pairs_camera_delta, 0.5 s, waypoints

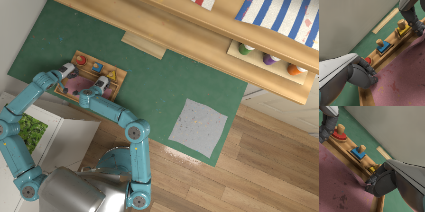R -305 -114 1061, -1 11 99, 40 -91 10, 0, tips 14 33 124, 22 46 124, 4 49 124. L -480 -182 1068, -1 11 99, -40 91 -10, 0, tips 16 -40 123, 21 -55 125, 4 -54 125. Base. Camera 1932, 0 -11 -99

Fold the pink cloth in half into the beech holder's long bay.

R: position x=-2 y=+3 z=-18 grip=+48 thumb thumb_x=+1 thumb_y=-18 thumb_z=+1 index index_x=-1 index_y=+33 index_z=+1 middle middle_x=+0 middle_y=+32 middle_z=+1 | L: position x=-1 y=+3 z=-18 grip=+47 thumb thumb_x=-1 thumb_y=+25 thumb_z=+2 index index_x=+0 index_y=-23 index_z=+1 middle middle_x=+0 middle_y=-23 middle_z=+1 | base forward=+0 left=+0 turn_left=+0.0
